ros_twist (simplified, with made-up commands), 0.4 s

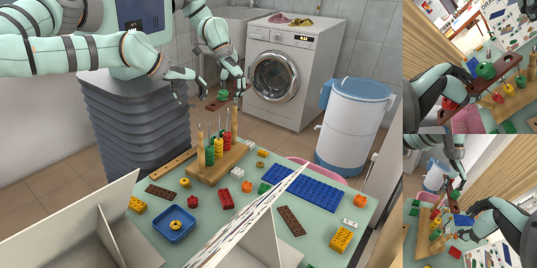R 382 -106 1001, 5 22 -97, 61 77 21, 40, tips 13 13 104, 20 65 105, 5 66 105. L 391 64 952, -3 -14 -99, -100 -5 3, 24, tips 12 -20 104, 20 -57 105, 5 -57 105. Base. Camera 832 -581 1320, -55 63 -55, 76 65 -3

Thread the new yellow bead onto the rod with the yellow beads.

right_twist: {linear: {x: 0.000, y: 0.000, z: 0.000}, angular: {x: 0.00, y: 0.00, z: 0.00}}
right_gripper: {position: 0.039}
right_thumb: {thumb_x: 0.000, thumb_y: 0.000, thumb_z: 0.000}
right_index: {index_x: 0.000, index_y: 0.000, index_z: 0.000}
right_middle: {middle_x: 0.000, middle_y: 0.000, middle_z: 0.000}
left_twist: {linear: {x: 0.012, y: -0.136, z: -0.001}, angular: {x: 0.00, y: -0.01, z: 0.03}}
left_gripper: {position: 0.009}
left_thumb: {thumb_x: 0.000, thumb_y: 0.000, thumb_z: 0.000}
left_index: {index_x: 0.000, index_y: 0.000, index_z: 0.000}
left_middle: {middle_x: 0.000, middle_y: 0.000, middle_z: 0.000}
cmd_vel: {linear: {x: 0.000, y: 0.000}, angular: {z: 0.000}}
